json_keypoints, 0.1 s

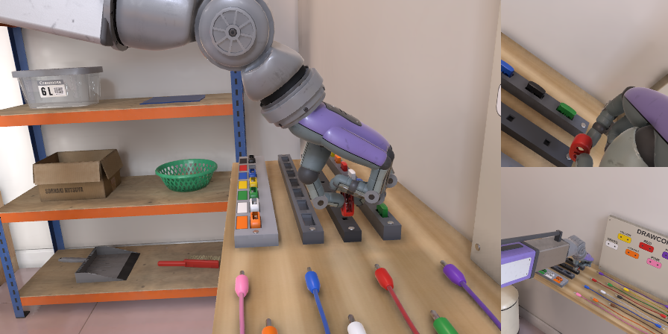R 749 178 38, -2 10 -99, 97 22 0, 0, tips 17 37 103, 19 61 104, 7 34 78, -8 29 71, -17 31 64. Base. Camera 740 -242 212, -22 94 -28, 98 21 -5
{"arm": {"points": [752.2, 166.1, 157.6, 739.5, 175.9, 38.2, 759.0, 180.4, 38.2], "thumb": [17.2, 37.3, 103.3], "index": [18.5, 60.9, 104.0], "middle": [6.9, 33.7, 78.3], "ring": [-8.4, 29.4, 71.3], "little": [-17.2, 30.6, 63.5]}, "base": [0.0, 0.0, 0.000]}

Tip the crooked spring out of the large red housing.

{"arm": {"points": [764.4, 135.6, 150.8, 747.6, 163.7, 34.9, 767.0, 168.1, 34.9], "thumb": [17.2, 37.9, 103.0], "index": [18.5, 59.6, 103.4], "middle": [6.8, 33.8, 78.9], "ring": [-8.0, 29.3, 70.2], "little": [-17.0, 30.6, 65.0]}, "base": [0.1, 0.0, 0.000]}
